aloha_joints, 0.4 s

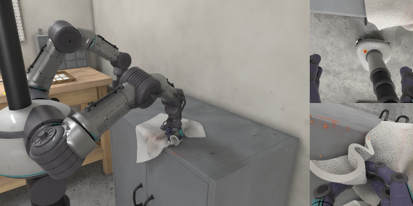R joints 118 -7 27 61 -26 -54 -78, 439 -41 915, 11 4 -99, -35 94 0, 0, tips 0 -7 95, 8 7 95, -8 1 97. L joints 154 -11 -7 99 16 -57 79, 342 171 1014, 0 0 -100, 0 -100 0, 83, tips 0 50 96, 8 -49 97, -8 -49 97. Torso joints 301. Camera -62 -667 1351, 52 78 -34, 83 -56 -1
[2.693, -0.197, -0.130, 1.729, 0.279, -1.000, 1.384, 1.00, 0.000, 0.050, 0.096, 0.008, -0.049, 0.097, -0.008, -0.049, 0.097, 2.057, -0.119, 0.471, 1.070, -0.448, -0.941, -1.370, 0.00, 0.000, -0.007, 0.095, 0.008, 0.007, 0.095, -0.008, 0.001, 0.097, 0.301]

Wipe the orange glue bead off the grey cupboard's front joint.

[2.692, -0.198, -0.130, 1.726, 0.279, -1.001, 1.385, 1.00, 0.000, 0.050, 0.096, 0.008, -0.049, 0.097, -0.008, -0.049, 0.097, 2.045, -0.054, 0.452, 1.064, -0.456, -0.988, -1.435, 0.00, 0.000, 0.024, 0.066, 0.008, -0.018, 0.078, -0.008, -0.028, 0.072, 0.301]
